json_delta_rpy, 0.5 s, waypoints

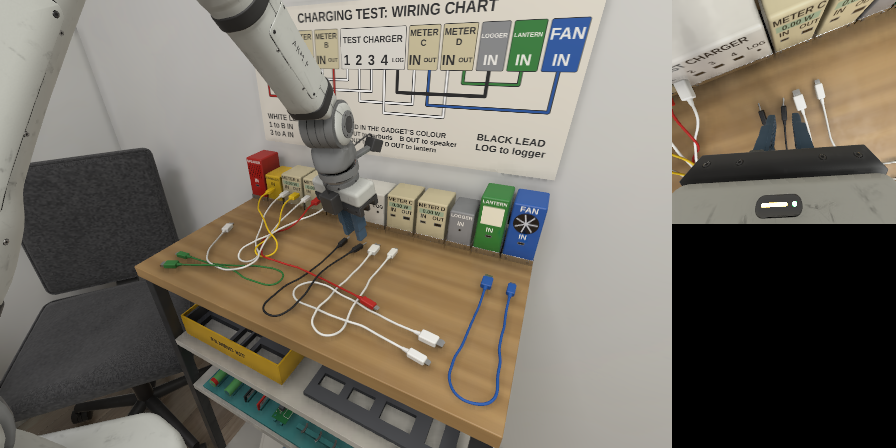R 452 -401 49, 14 -22 -97, -84 -54 0, 23. Base. Camera -108 -260 398, 85 -16 -50, -21 -98 -5

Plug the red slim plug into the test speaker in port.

{"arm": {"position": {"x": 1.9, "y": 1.4, "z": -36.3}, "rotation": {"roll": 0.0, "pitch": 0.0, "yaw": -2.1}, "grip": 0.18}, "base": {"forward": 0.0, "left": -0.1, "turn_left": 0.0}}
